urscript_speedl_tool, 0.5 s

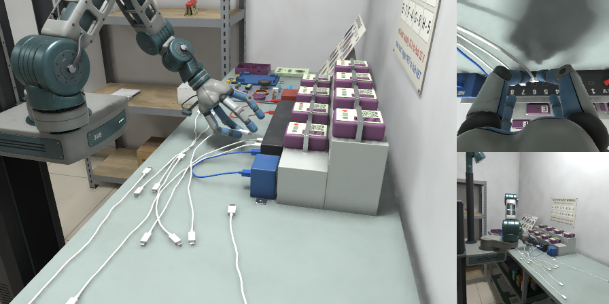R 34 419 1013, 65 73 -19, 70 -49 52, 65, tips 0 -18 156, 22 0 157, 0 66 162, -68 0 163. Base. Camera 1276, 0 44 90, 100 1 0

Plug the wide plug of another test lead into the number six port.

speedl(in_tool([-0.022, 0.024, -0.021, 0.06, 0.08, -0.03]), a=5)
rq_move(128)
set_thumb([0.000, -0.028, 0.014])
set_index([0.049, 0.000, 0.026])
set_middle([0.000, 0.015, -0.007])
set_ring([-0.022, 0.000, -0.009])
set_base([0.000, 0.000, 0.000])
